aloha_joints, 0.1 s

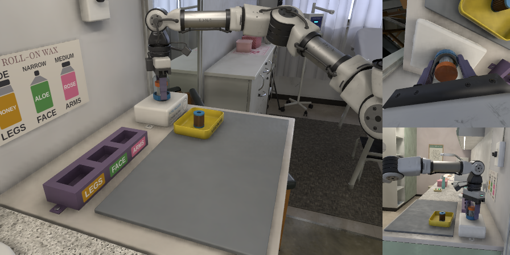R joints 26 116 -104 65 -61 90 163, 859 70 82, 0 0 -100, -79 61 0, 55. Torso joints 539. Base. Camera 240 720 385, 55 -71 -43, -79 -61 0
[0.454, 2.027, -1.814, 1.132, -1.060, 1.566, 2.849, 0.50, 0.539, 0.000, 0.000, 0.000]

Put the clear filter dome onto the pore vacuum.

[0.455, 2.026, -1.813, 1.135, -1.061, 1.565, 2.846, 0.60, 0.539, 0.000, 0.000, 0.000]
